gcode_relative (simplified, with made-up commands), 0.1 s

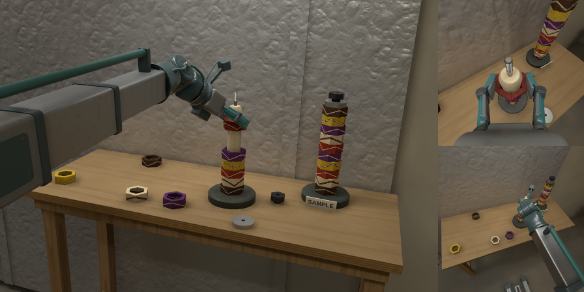R 995 -93 221, 70 -44 -57, -53 -85 0, 54. Camera -42 -410 506, 90 31 -31, 34 -94 3

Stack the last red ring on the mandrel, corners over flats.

G91 G1 X0.0 Y-0.1 Z-12.2 A0.0 B0.0 C0.0 S45.7
